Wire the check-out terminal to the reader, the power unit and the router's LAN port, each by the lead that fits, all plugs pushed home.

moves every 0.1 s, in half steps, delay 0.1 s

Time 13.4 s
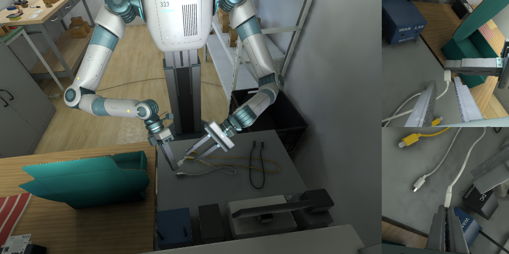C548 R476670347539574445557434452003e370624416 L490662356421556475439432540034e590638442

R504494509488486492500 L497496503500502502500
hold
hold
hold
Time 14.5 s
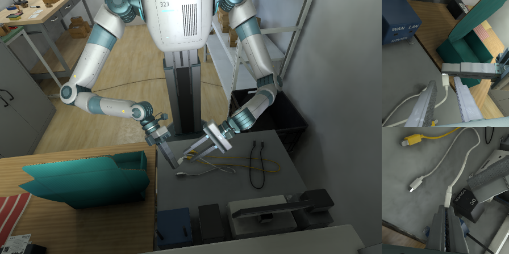C548 R477669348546568443558428461003e367623419 L489662356420555476441430540034e590638442

L482514502
L464530502
L451538501
L455536500
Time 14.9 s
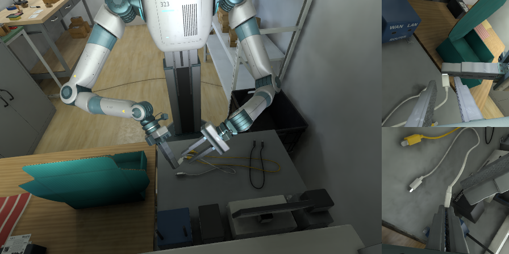C548 R477669348546568443558428461003e367623419 L485665356420555476441430540034e588639442

L466528502
L476520501
hold
hold
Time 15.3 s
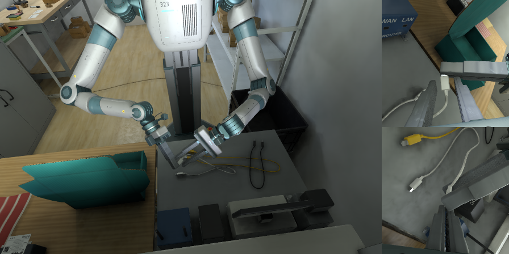C548 R477669348546568443558428461003e367623419 L479670356420555476441430540034e582642441

hold
L500498502500500500466
hold
hold
